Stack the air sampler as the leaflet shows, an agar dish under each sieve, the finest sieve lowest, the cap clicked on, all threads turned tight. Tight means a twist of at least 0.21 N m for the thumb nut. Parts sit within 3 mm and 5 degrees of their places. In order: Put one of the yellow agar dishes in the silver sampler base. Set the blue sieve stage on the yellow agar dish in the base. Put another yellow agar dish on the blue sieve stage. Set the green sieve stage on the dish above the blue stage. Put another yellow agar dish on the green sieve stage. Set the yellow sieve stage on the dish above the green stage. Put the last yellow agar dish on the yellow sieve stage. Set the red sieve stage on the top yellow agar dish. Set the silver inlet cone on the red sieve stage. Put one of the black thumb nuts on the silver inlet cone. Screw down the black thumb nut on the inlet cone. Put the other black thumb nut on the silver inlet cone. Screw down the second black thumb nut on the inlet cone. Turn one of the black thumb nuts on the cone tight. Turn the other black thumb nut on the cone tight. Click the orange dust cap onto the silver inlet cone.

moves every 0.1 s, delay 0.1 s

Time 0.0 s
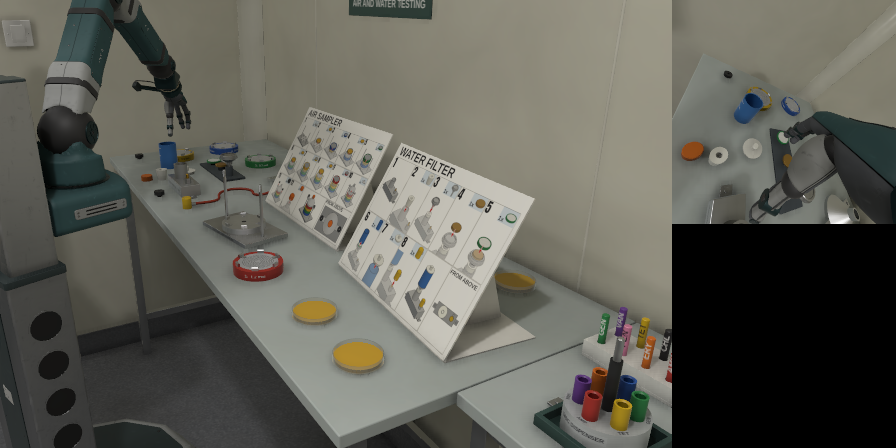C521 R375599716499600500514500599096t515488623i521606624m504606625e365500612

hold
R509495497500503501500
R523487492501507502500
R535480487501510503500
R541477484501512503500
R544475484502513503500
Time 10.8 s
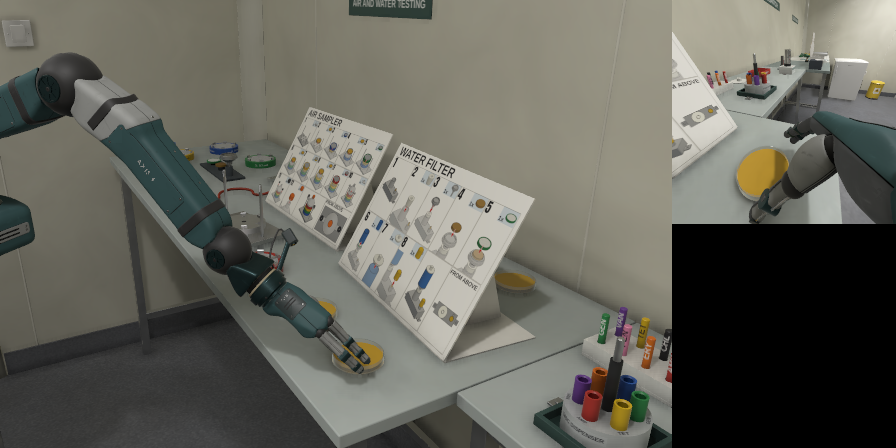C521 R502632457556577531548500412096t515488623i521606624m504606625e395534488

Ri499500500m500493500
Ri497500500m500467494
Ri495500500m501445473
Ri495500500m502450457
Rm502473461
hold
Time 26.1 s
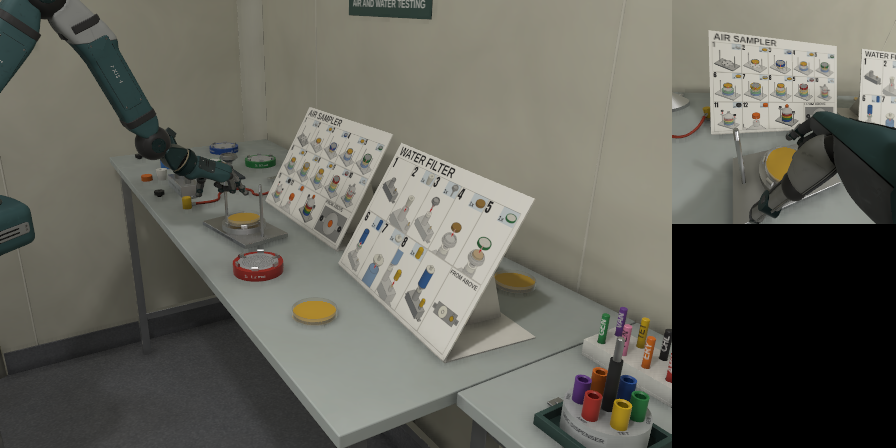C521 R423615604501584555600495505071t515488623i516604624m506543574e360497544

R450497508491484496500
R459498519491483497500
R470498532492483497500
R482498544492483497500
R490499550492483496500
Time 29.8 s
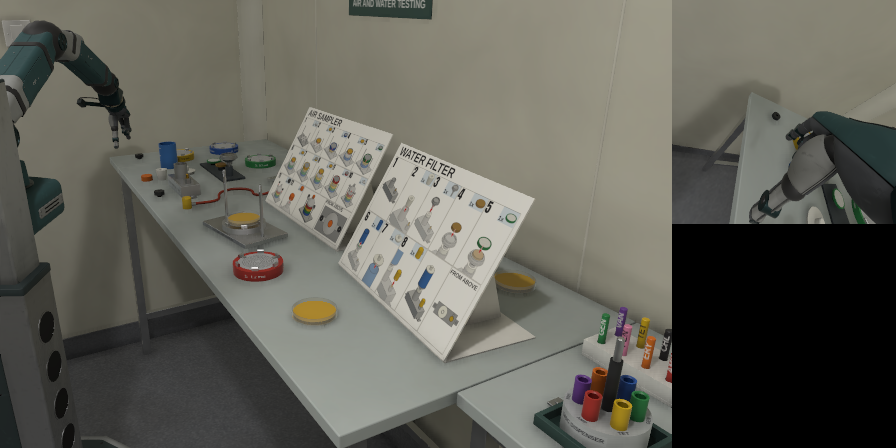C521 R312612738500600504497496600071t515488623i516604624m506543574e317527628

B529502559
B525502550
B519501537
R502500500 B513501524
B506501512
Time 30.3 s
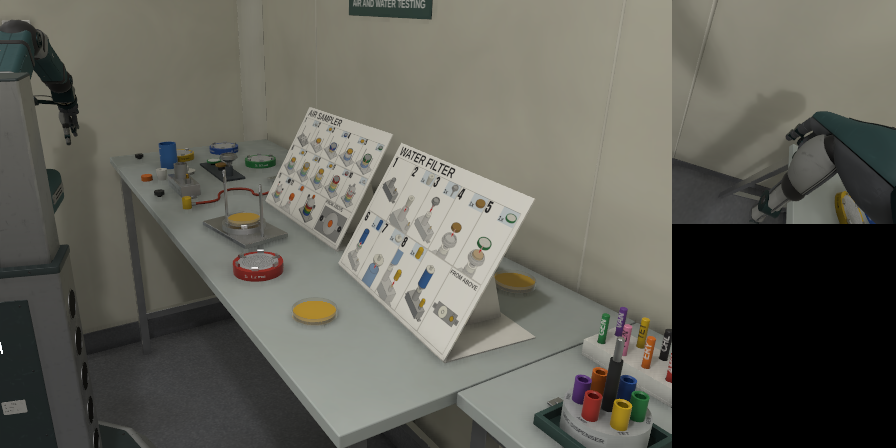C521 R273613746499600503479496598071t515488623i516604624m506543574e300527637

R502499499 B505500500
R501499500 B511500487
B522500472
R500502503 B532499457
R501502502 B541498443
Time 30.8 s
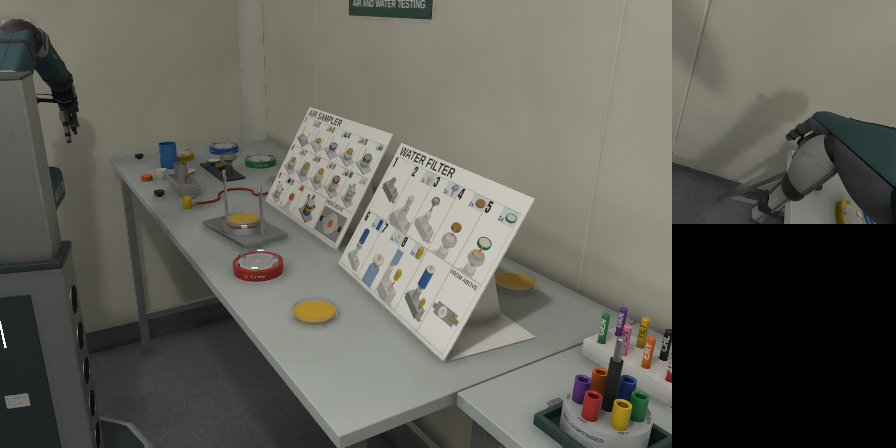C521 R280612755500600504483496598071t515488623i516604624m506543574e304527647

B548497435
R501501500 B554497428
B558496423
R501500501 B560495420
B560495421
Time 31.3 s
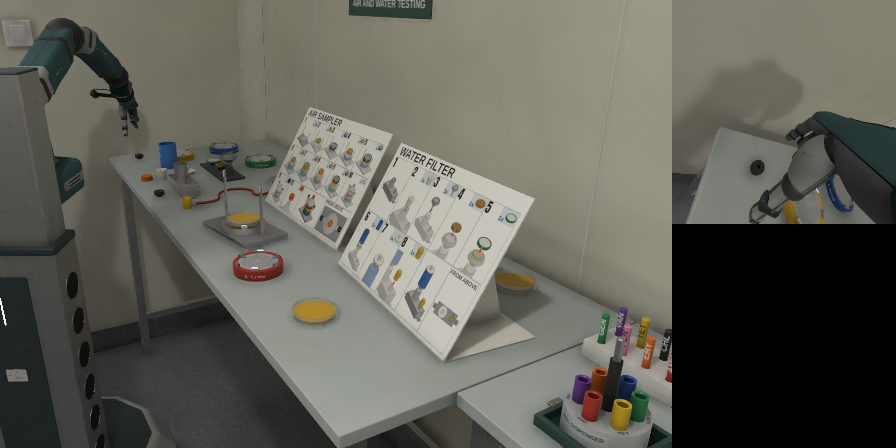C521 R328612786501600504508496600071t515488623i516604624m506543574e326527676

B557496426
R500499499 B553496432
B547497439
B539498451
R499499499 B529498463
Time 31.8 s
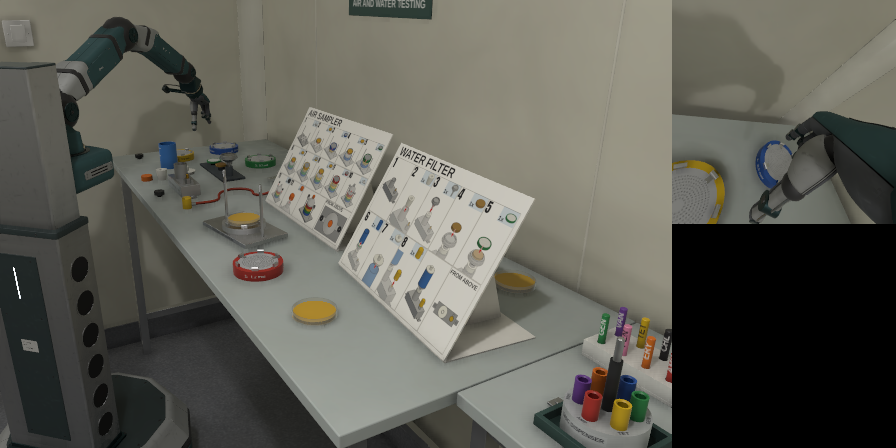C521 R383613804501600503533496594071t515488623i516604624m506543574e352527698

R498499499 B519499475
R499499499 B509499490
R498499499
hold
R500499500
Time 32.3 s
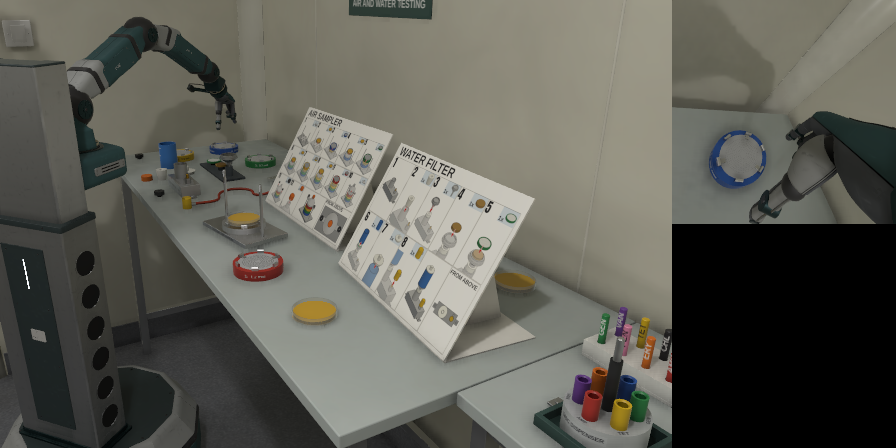C521 R396612806502600503538496592071t515488623i516604624m506543574e357527701

hold
hold
hold
hold
hold
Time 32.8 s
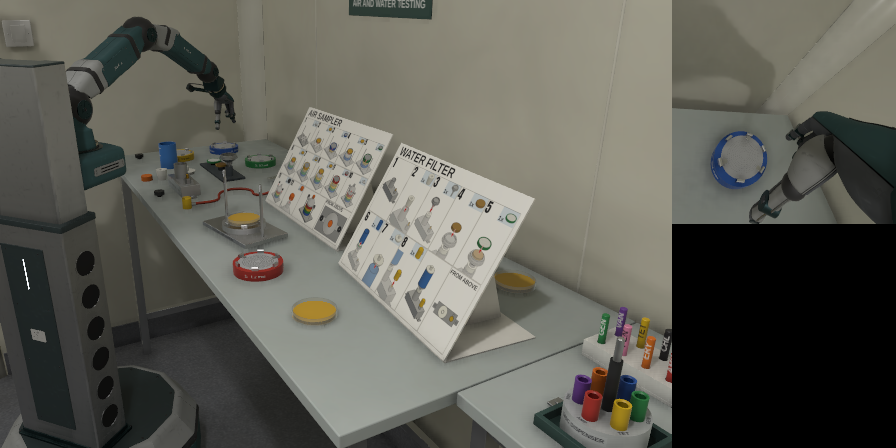C521 R396612806502600503538496592071t515488623i516604624m506543574e357527701

hold
R497511502
R494523503500499500500
R493529504
R494527504500499500500
R495523503500499500500
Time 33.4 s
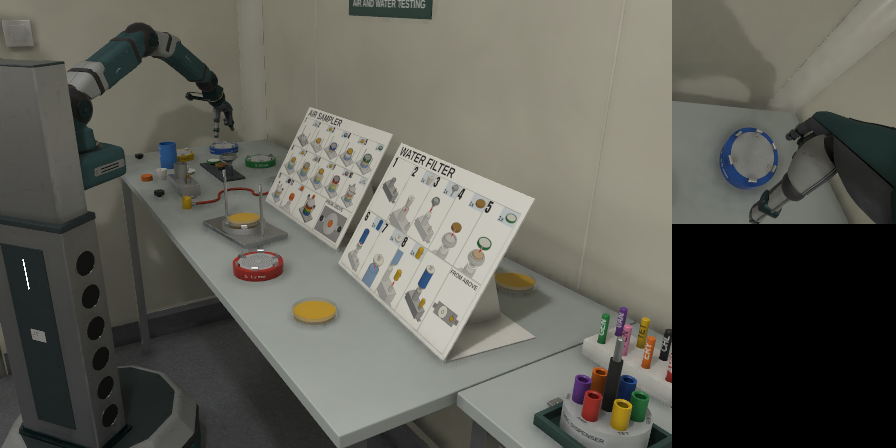C521 R394623808501600503537497593071t515488623i516604624m506543574e357533704

R495519502
R497510502
hold
hold
R500500499
hold
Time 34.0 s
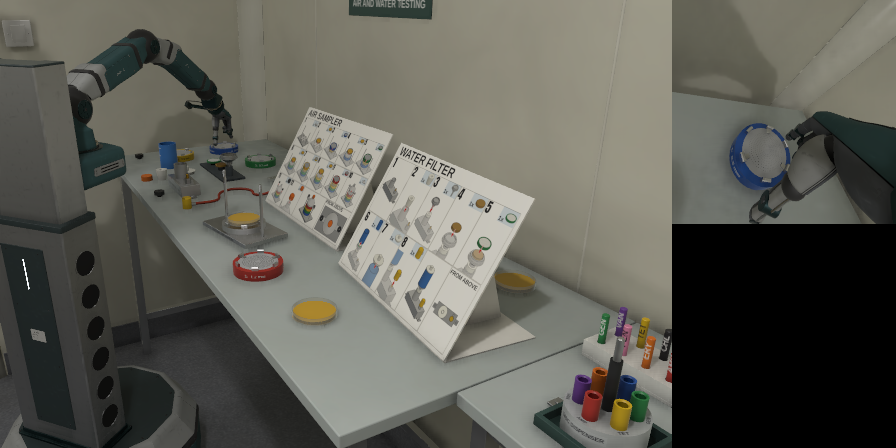C521 R392628809501600503536497593071t515488623i516604624m506543574e357536706

R500500500
hold
Rt500497499i500505498m500501504
Rt500490496i502513494m499508520
Rt501482490i504521488m498541539
Rt501481487i505521485m497573531
Rt499486488i504516488m498571512
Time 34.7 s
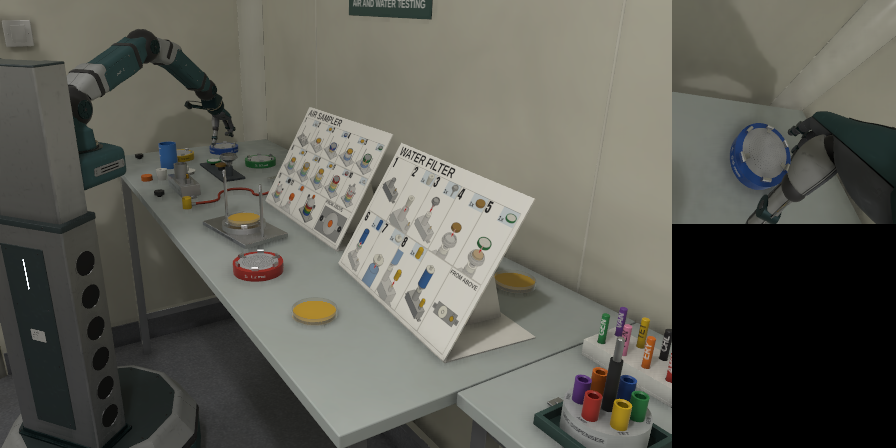C521 R392628809501600503536497593096t516471614i519622616m503582615e357536706

Rt500493493i502510490m501544496
Rt499497497i501504496m501521493
Rt498499498
R499500501t500503502i500495503m501500501
R495504509500498500500i500494503m500498501
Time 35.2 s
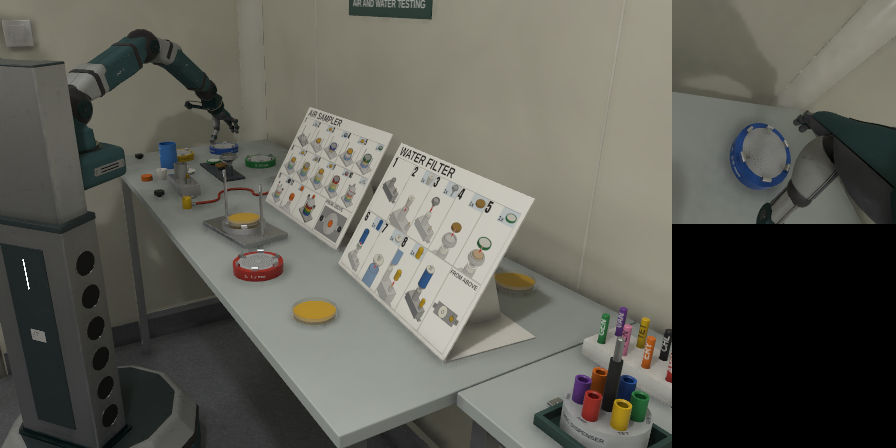C521 R392628809501600503536496593096t514464607i521629608m504629609e357536706

R490509518500497500500i500495504m500497503
R491516516t501503502i500499500m500500501
R496519507t500507504i500495502m500497501
R500518501t500502502i500499501m500497502
R500515500t500504502i500497502m500497501
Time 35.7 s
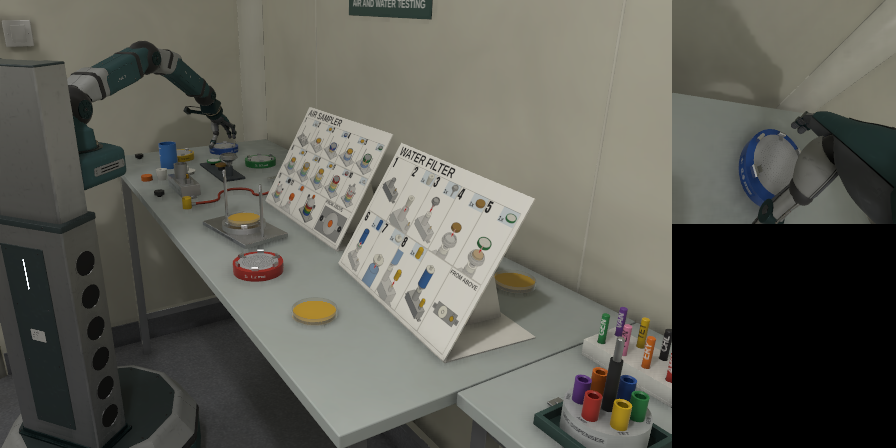C521 R389635814501600503534497594096t515471612i521622612m504625612e356545709

R500509500t500496498i500501500m500499501
R500503500t500500501
Rt500507504i500496502m500497501
Rt500503503i500498503m500497504
Rt500502501
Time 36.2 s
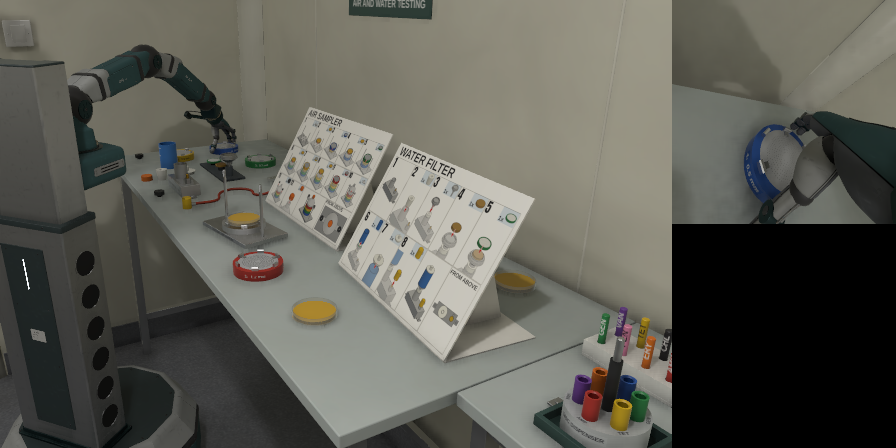C521 R389638814501600503534496594096t515474615i521620614m504622614e356547710

Rt500499500i500498502m500497503
Ri500494504m500494504
hold
Rt500502501i500496503m500495503
Rt500503502i501500500m500495503
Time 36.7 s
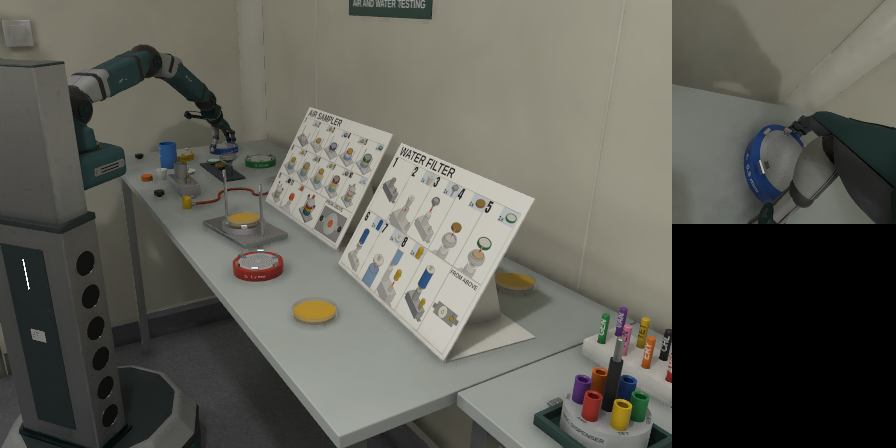C521 R389638814501600503534496594096t515474615i521616618m504616620e356547710

Rt500504502i500501499m500495503
Rt500504502i500501499m501500500
Rt500504502m500501499
Rt500503502
Rt500503502
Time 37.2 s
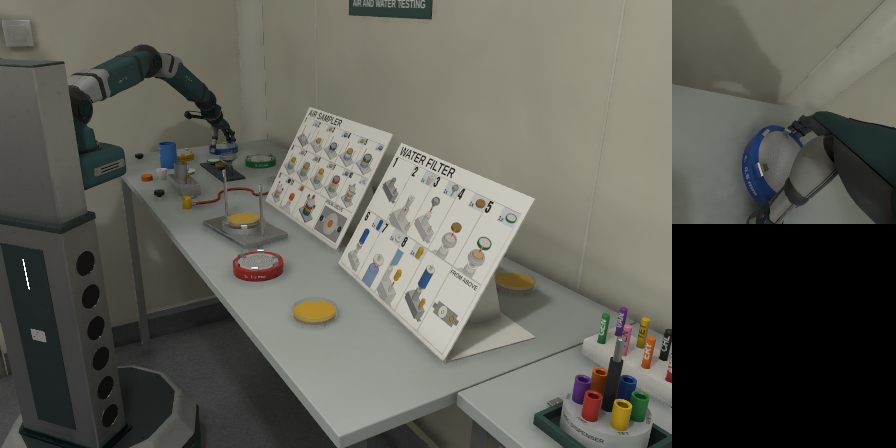C521 R389638814501600503534496594096t515480619i521617618m504614621e356547710

hold
Rt500502501
Rt500504503
hold
Rt500505502
Rt500507502
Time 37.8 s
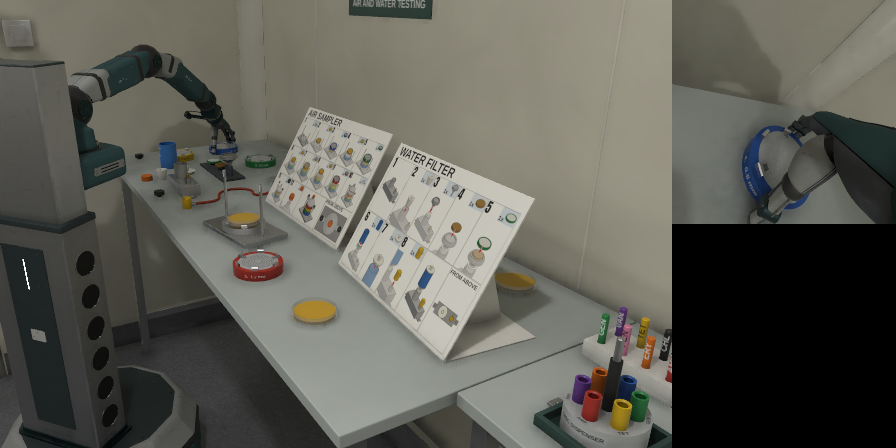C521 R389638814501600503534496594096t515486622i521617618m504614621e356547710

hold
Rt501500500
Rt500506502i500495502m500497501
Rt500517503i499489504m500493501
Rt500527503i499484505m500490502
hold
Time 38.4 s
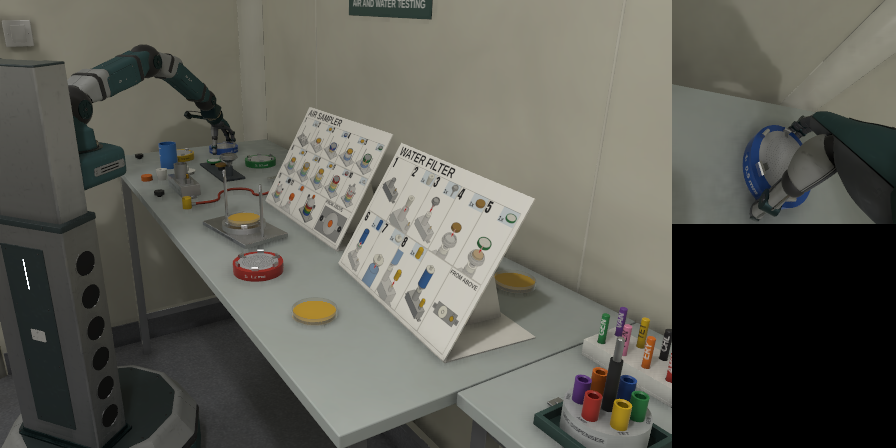C521 R389638814501600503534496594096t515494624i521613619m504613621e356547710

Rm500490502
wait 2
R500498500
R500496500
R500493500
R500491500
R501489500
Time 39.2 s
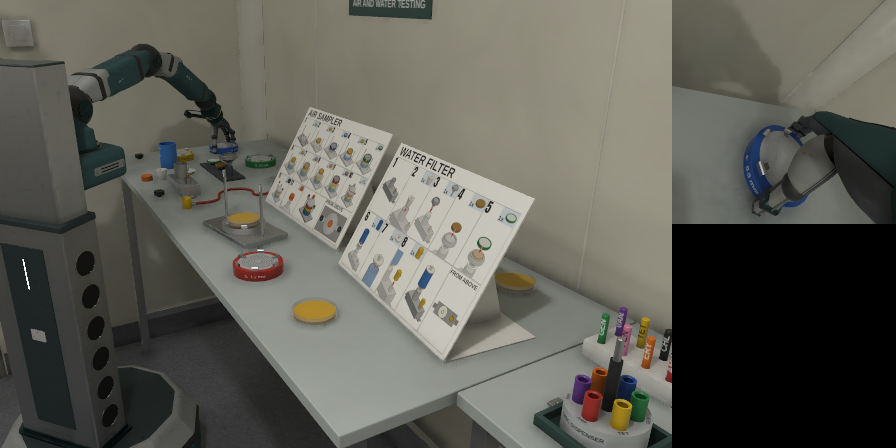C521 R389636814501600503534497594096t515494624i521613619m503613621e356545710

R501488499
R502486497
R504485495500501500500
R512482488500502500500
R521482478500504500500
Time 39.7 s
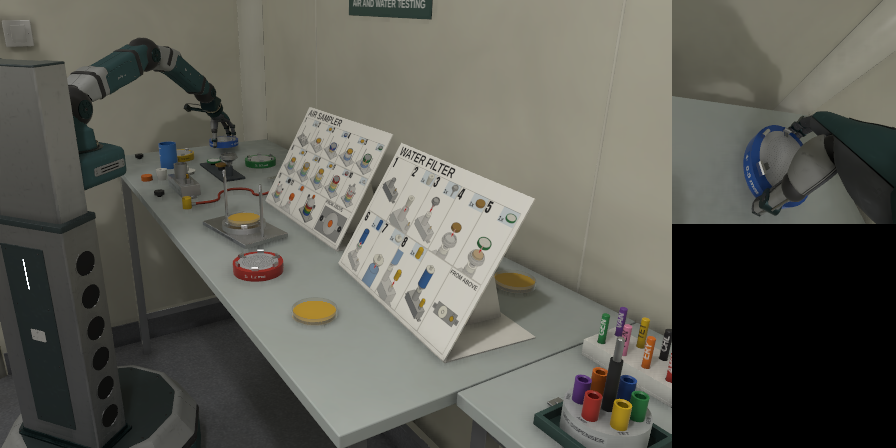C521 R391630813501600503535496594096t515494624i521613619m503613621e356539707

R528481469500506500500
R532484462500507500500
R533487458500507500500
R533489457499507500500
R532490455499508500500
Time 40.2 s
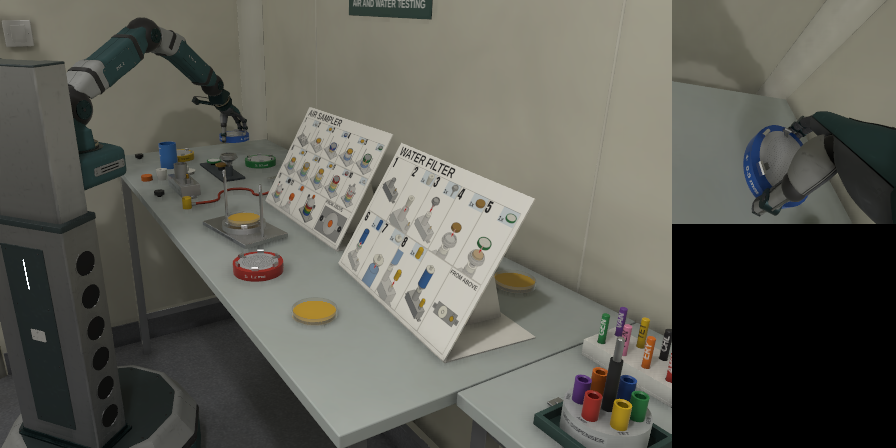C521 R406621795502600504545496589096t515494624i521613619m503613621e362523696

R531491454499508500500
R529491453499508500500m501489502
R528491452499508500500
R526491451500508500500
R524491450500508500500
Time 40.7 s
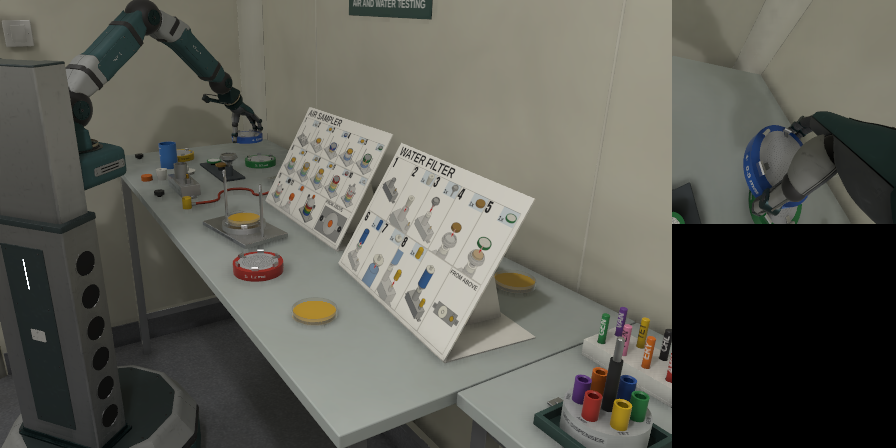C521 R421617770502600503558496582096t515494624i521613619m504613621e366511684

R522491449499508500500
R520491448499508500500
R518491448499509500500
R517491447500509500500
R515491446499509500500
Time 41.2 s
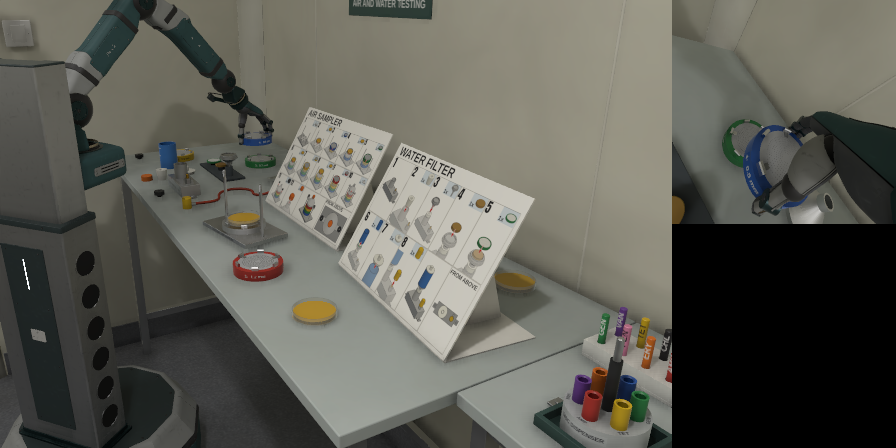C521 R431612743503600503570496571096t515494624i521613619m504613621e366502670

R514490446499509500500
R512490446499509500500
R511490446499510500500
R511489445499510500500
R510489445499510500500
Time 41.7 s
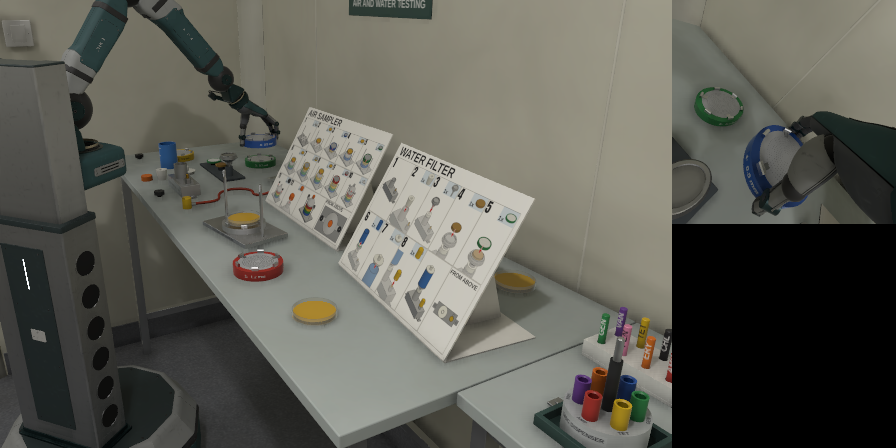C521 R437607715503600503581496558096t515494624i521613619m504613621e362494656

R508489445499511500500
R506489448500510500500
R504493466499507500500
R502497486
hold
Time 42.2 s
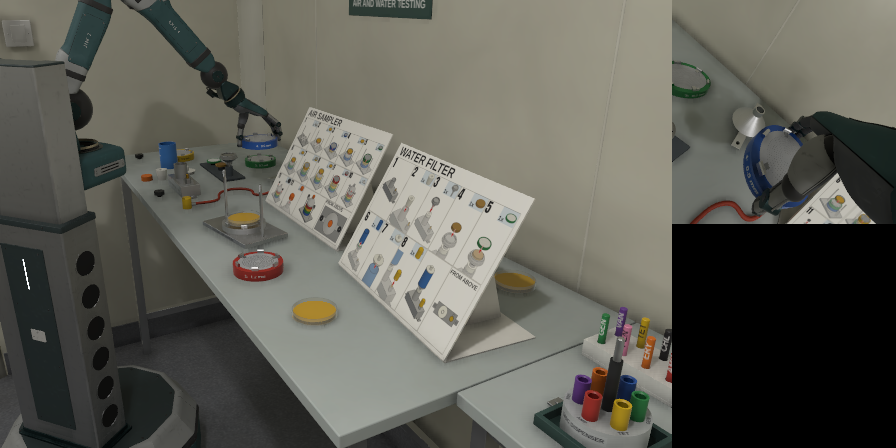C521 R439603693504600502589496545096t515494624i521613619m504613621e358490647

hold
hold
hold
R502495478500505500500
R503490456500510500500
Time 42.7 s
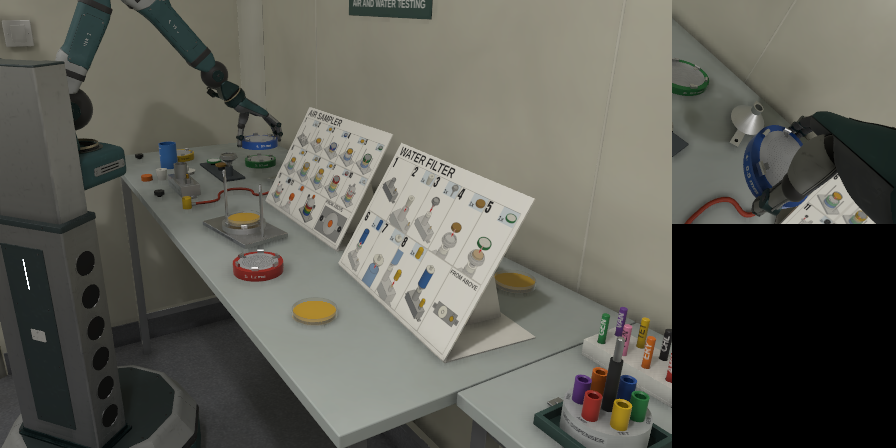C521 R440603692503600501589496545096t515494624i521613619m504613621e357489646

R501487446500512500500
R501487445500512500500
R501487445499512500500
R500486444499512500500
R499486443499513500500
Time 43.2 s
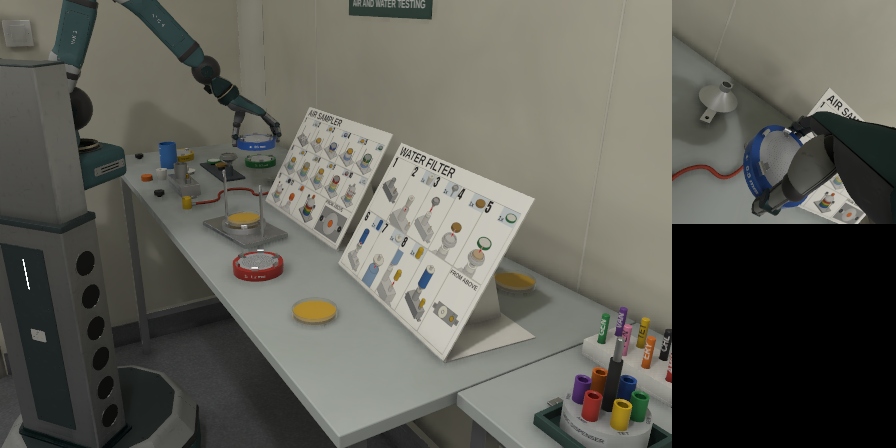C521 R440596665503600501597496524096t515494624i521613619m504613621e347485636

R499486444499513500500t500521502
R499486444499514500500
R499486443499514500500
R497487442499514500500
R495489443499514500500
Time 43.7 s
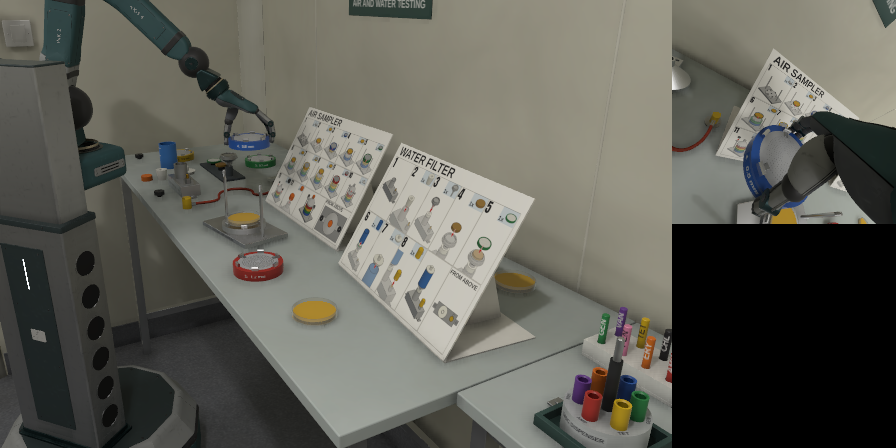C521 R439589637504600501600496500096t515494624i521613619m504613621e338483632

R492494442499514500500
R490499442499514500500
R487509444499514500500
R486518448499513500500
R485529455499512500500
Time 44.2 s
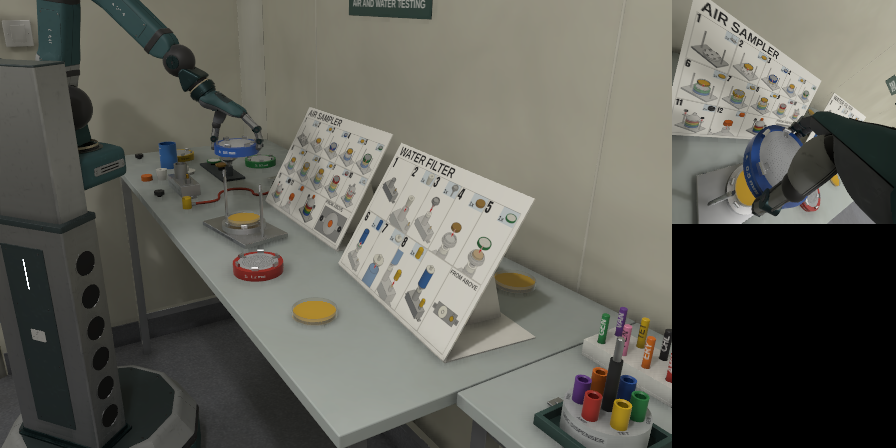C521 R435590609504600499597496475096t515494624i521613619m504613621e338483629

R486538463499510500500
R489544472499507500500
R492544481499505501500
R495540488
R496534493
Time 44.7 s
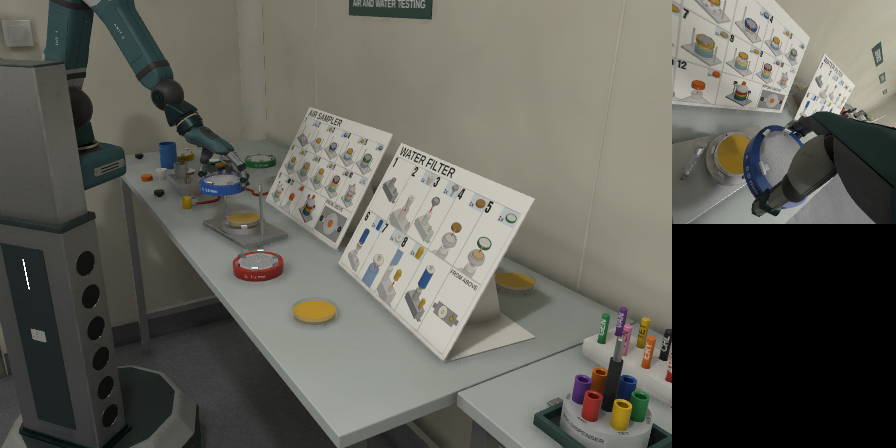C521 R429610595503600499592497462096t515494624i521613619m504613621e354488621

R498526496
R499519498500501499500
R499512499
R499507499
hold
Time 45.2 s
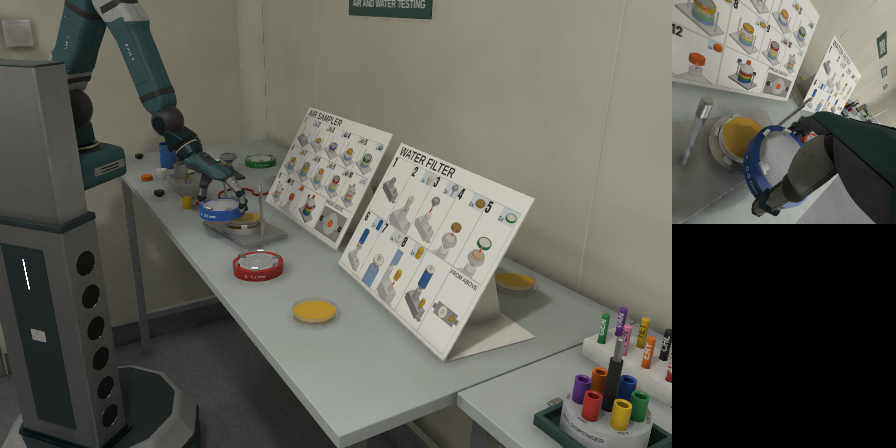C521 R429622593504600499592496461096t515494624i521613619m504613621e363492617

R500500500
hold
hold
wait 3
R512498512500496500500
R523498524500492500500
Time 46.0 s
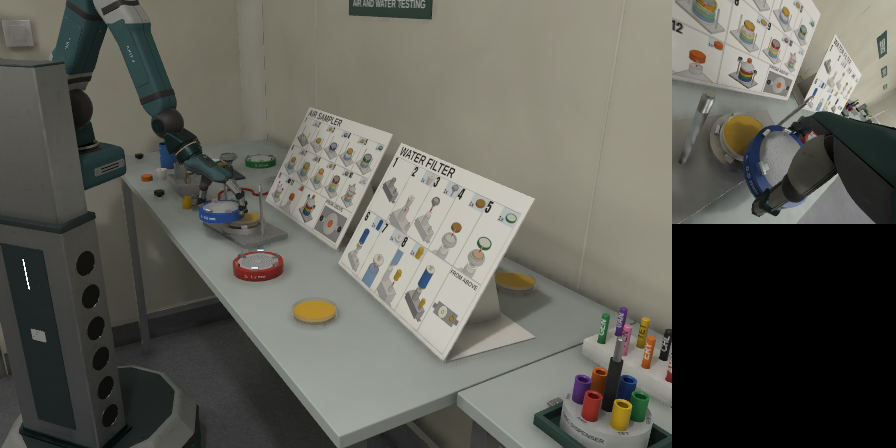C521 R430622595504600499593496462096t515494624i521613619m504613621e364492618

R525502529500491501500
R521507526500492500500
R513513517500495500500i499487504m501488503
R506517509
R502517504
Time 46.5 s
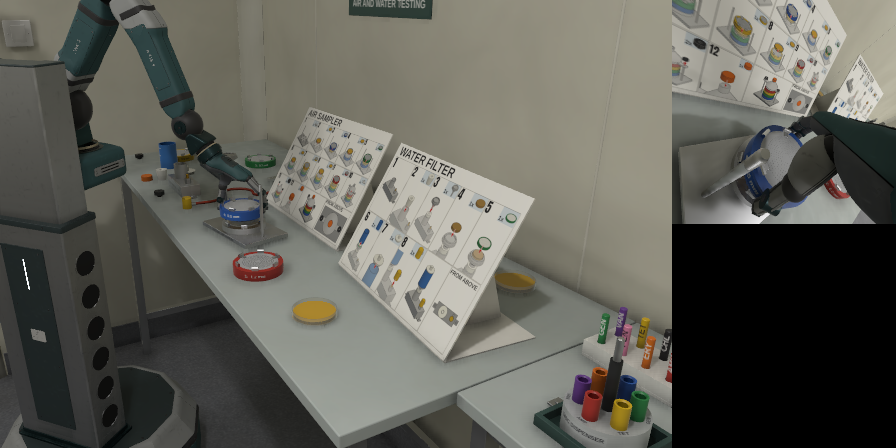C521 R439627605503600499596497473096t515494624i521613619m504613622e372496620

R501513502500500499500
R500507501
R499503500t500516502i499491503m501492501
Rt500505501i500497501m500497500
R500500500t500499500i500501499m500501499
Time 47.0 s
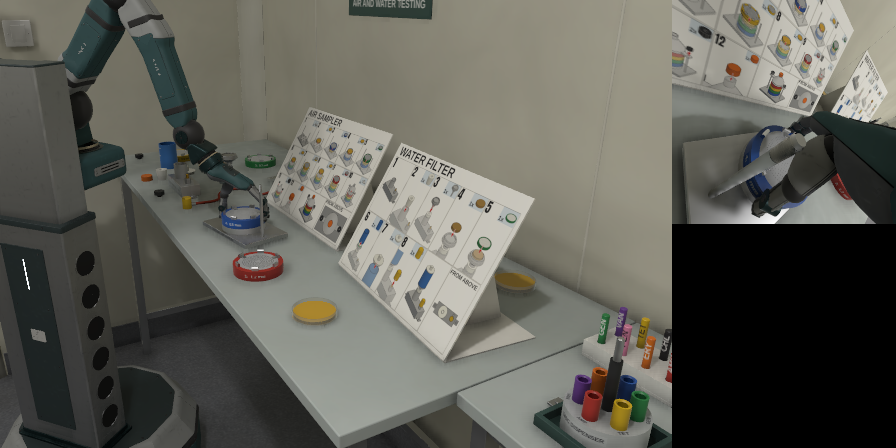C521 R439631605504600499596496473096t515492624i521613619m504613621e375498619

Rt500497500i500503498m500503498
Rt500496499i500505496m500505497
Rt500486494i500515489m500516488
Rt501477485m500511492
Rt500483490i500508495m500503498
Rt499494495i500499502m500496503
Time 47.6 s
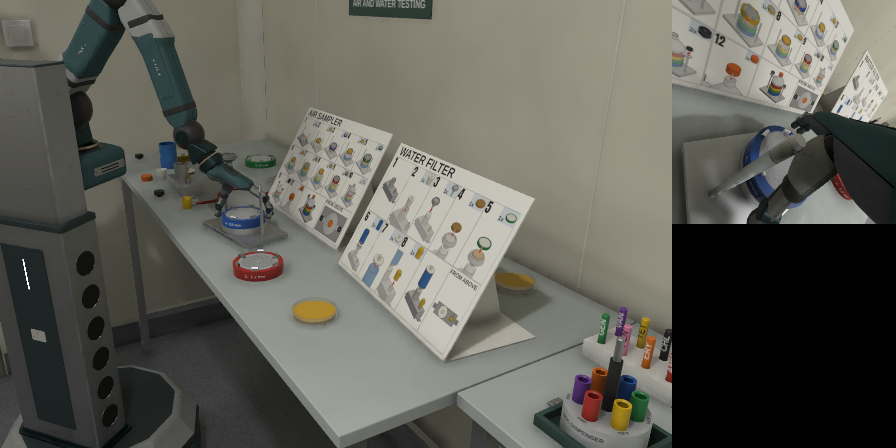C521 R440631605504600499596496473096t516474616i521628608m504627612e375498619

Rt500499499i500494506
Rt500501500
hold
hold
R500482500
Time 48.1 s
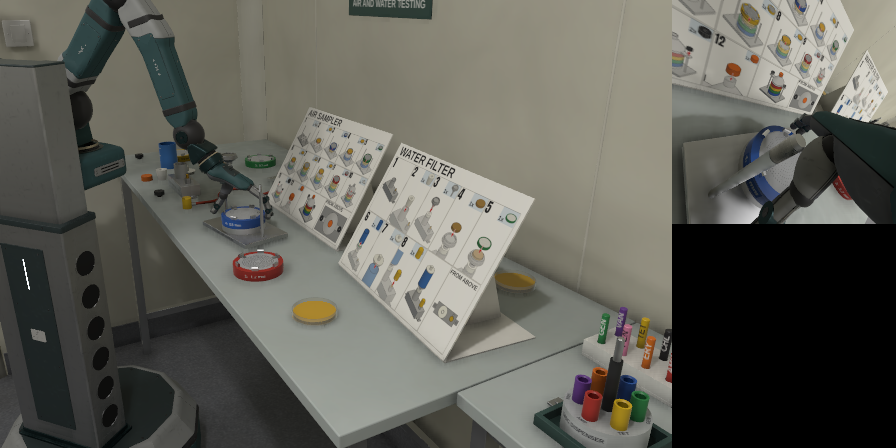C521 R440631605504600499596496473096t515471613i521623614m504623615e375498619

R502465499501501500500t500502501i500498501m500498501
R509462497504505497500t500501501i500495503
R517470495507510495500m500496503
R522478493509513494500t500502502
R523483492510515493500t500503502i500497502m500496503
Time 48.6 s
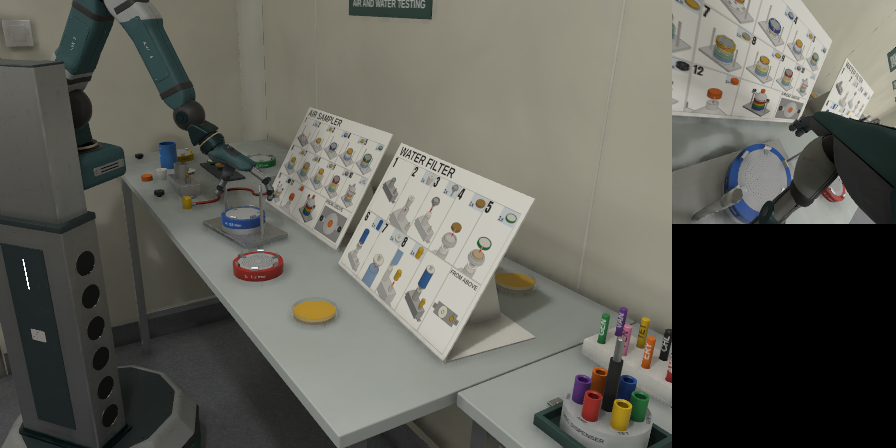C521 R445616604509599505593494463096t515472614i521618617m504619617e365492622

R524486492511515492500t500504502m500497502
R525488492511514492500t500504502i500496503m500496503
R526489492511514492500t500504502
R525490492511514491500t500503502i500495503m500495503
R525491492511513491500t500503502
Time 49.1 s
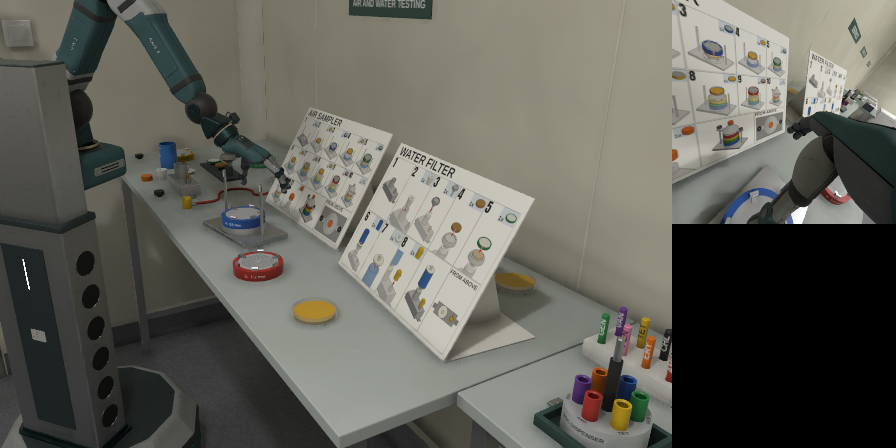C521 R459608601526594521579492439096t515478618i521614620m504614621e368494620

R526492492512513491500t500503502i500495503m500495503
R527492492512513491500t500503502i500497502
R527495492512512491500i500496502m500496502
R525501493512512491500t500505503
R521507493511511492500t500505503i500498501
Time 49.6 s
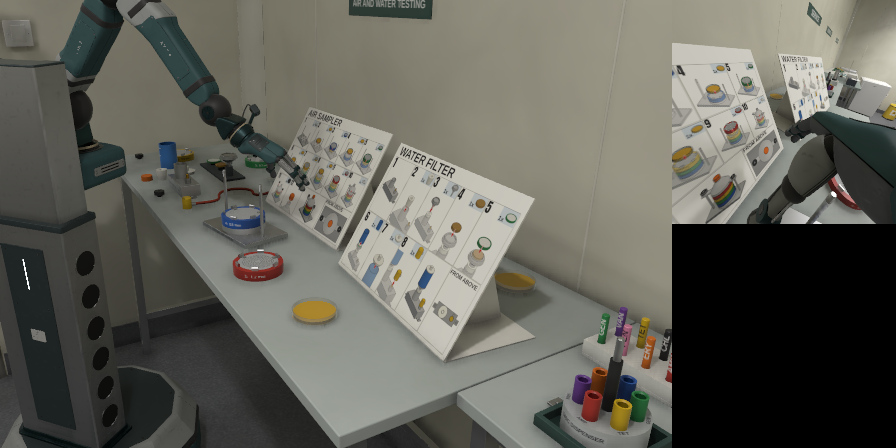C521 R473605597546583532561496421096t515482620i521608623m504608625e375498618

R513506495507507495500t500507502i500496502m500497501
R504502498t500502501i500499500m500499500
hold
Rt500499500m500501500
Ri500501500 B499500500
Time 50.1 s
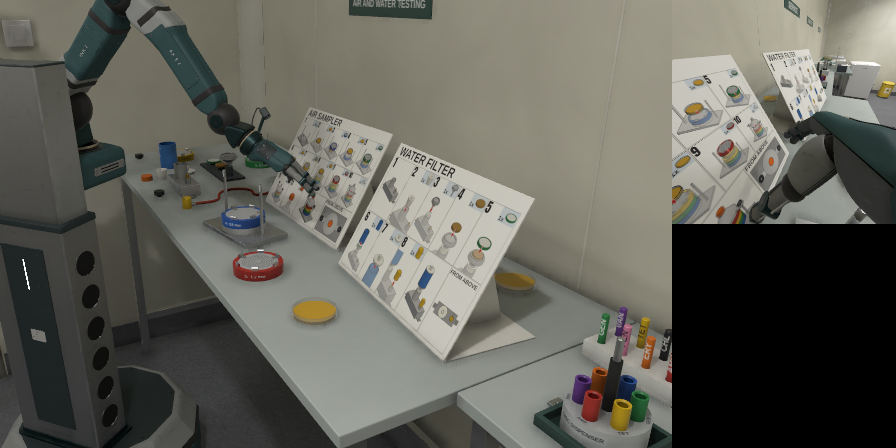C521 R478606596554577535554500416096t515487623i521605624m504606625e378501617

B492500495
B479500486
B464501471
R499500496 B452503457
B444504452
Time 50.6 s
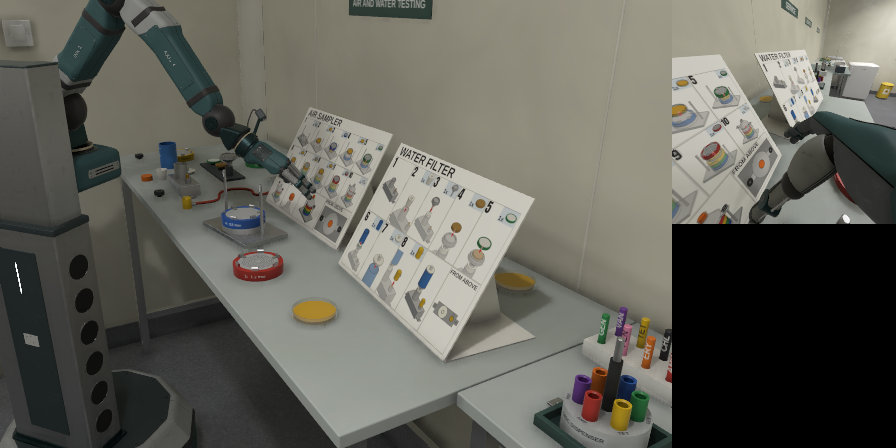C521 R474606581555577533552500414096t515487623i521606624m504606625e373501602

B440504452
R499499500 B441504455
B447504459
R500500501 B457504467
B470503478
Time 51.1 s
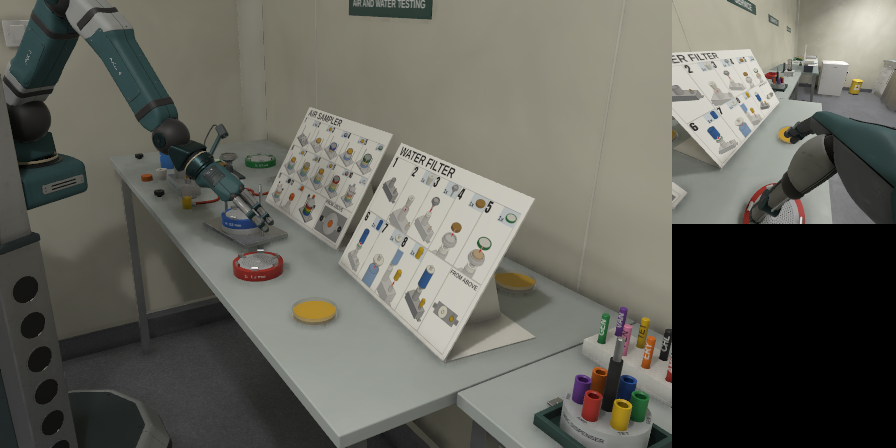C521 R455606532559577525538500408096t515487623i521606624m504606625e359500569

R501500502 B485503491
R501500502
hold
hold
hold
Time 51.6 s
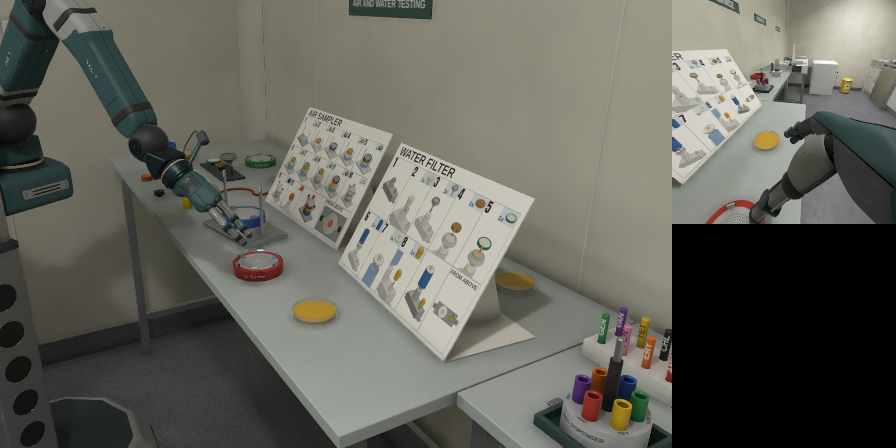C521 R451606524560577523536500407096t515487623i521606624m504606625e357501565

R500500500
hold
hold
hold
R512509490 B500500500
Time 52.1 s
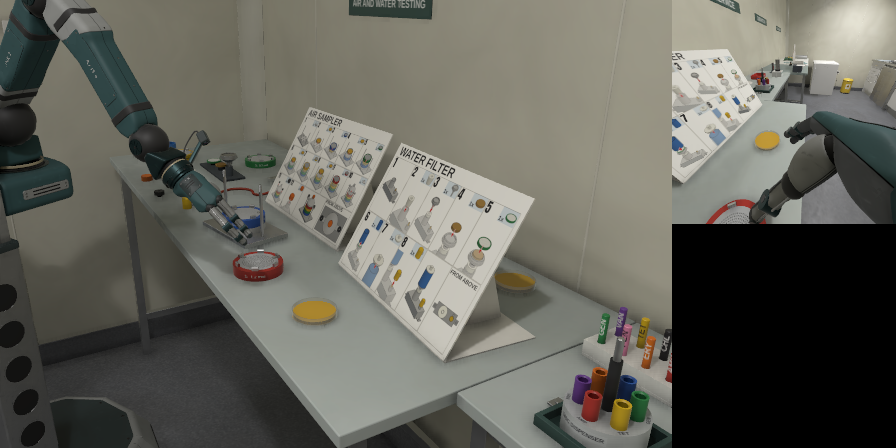C521 R451606524560577523536500407096t515487623i521606624m504606625e357501565

R525520480500501500500
R533527473
R534528470500502500500
R534529468
R533529467500502499500
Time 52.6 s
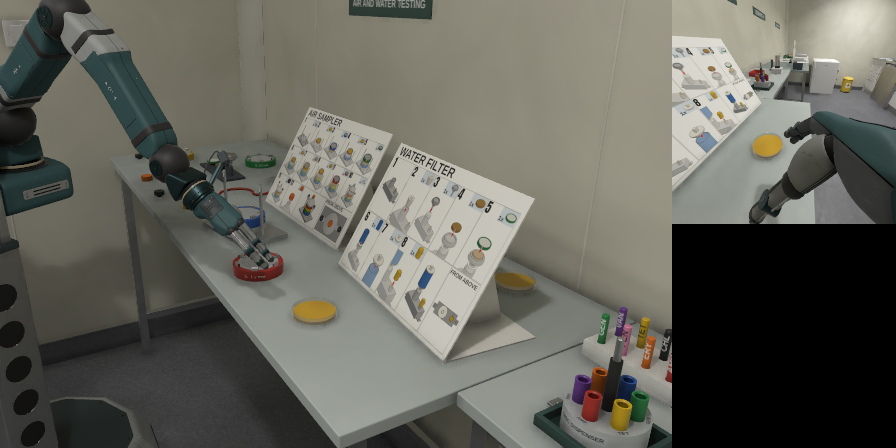C521 R465618512559577522534501406096t515487623i521606624m504606625e371517556

R530527469500502499500
R526523472
R521518476499501499500
R516514480499501499500
R508508488
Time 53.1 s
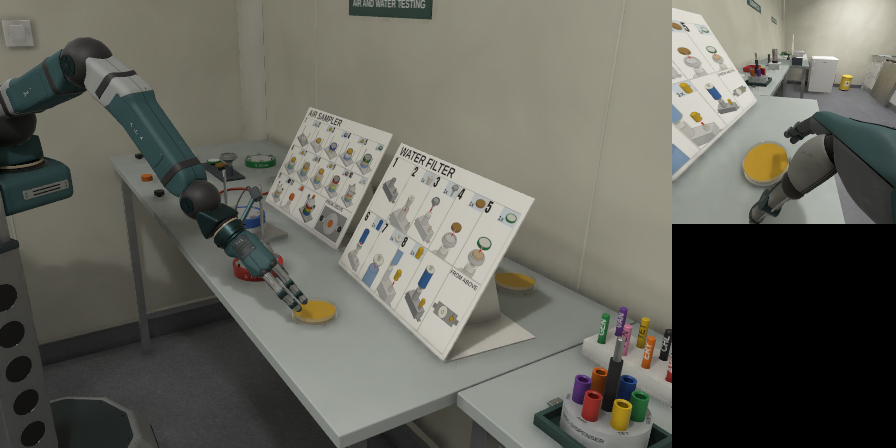C521 R480630499560577521532500405096t515487623i521606624m504606625e379536549

R502503495
hold
hold
hold
hold
Rm500499500
